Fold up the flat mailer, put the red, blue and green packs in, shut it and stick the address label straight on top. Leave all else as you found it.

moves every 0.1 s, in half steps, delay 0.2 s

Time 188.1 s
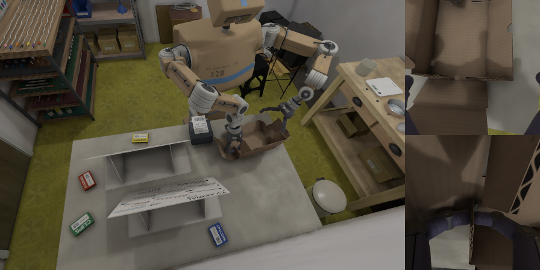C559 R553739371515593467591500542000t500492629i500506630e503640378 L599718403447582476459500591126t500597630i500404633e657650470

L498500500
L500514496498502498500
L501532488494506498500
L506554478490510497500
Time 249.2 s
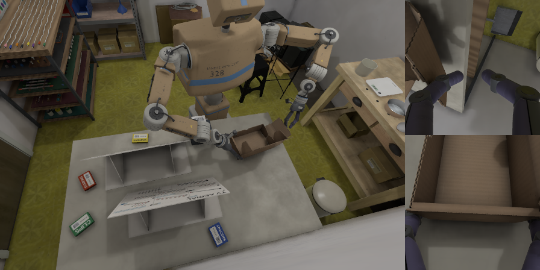C559 R552734377562575522537497407126t500430646i500578644e457661368 L631727408482583448586539532024t500520646i500480646e664647492

hold
hold
L496496500
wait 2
L488500499498500506500
L476500494495500514500
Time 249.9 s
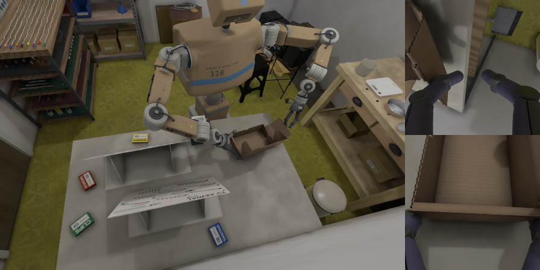C559 R552734377562575522537497407126t500431646i500578643e457661368 L631727408482583448586539532024t500520646i500480646e664646491

Ri500462509 L467500489492500521500
L459498489490502527500e500518500
L457490489488502529500e501514508
L457482487488500531500
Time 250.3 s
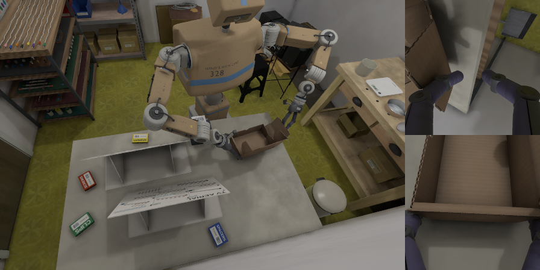C559 R552734377562575522537497407126t500431646i500579643e457661368 L624727405470577444579553530024t500520646i500480646e664650492

L457480487488500529500
L457480485488500527500
L455484484490500521500
L453488484493500515500
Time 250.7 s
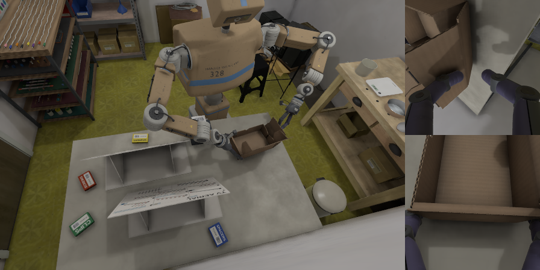C559 R552734377562575522537497407126t500431646i500579643e457661368 L615724402456565439568569525024t500520646i500480646e664652493

L457492487497500508500
L463496489i500499501
L469500492
L472504494500500496500
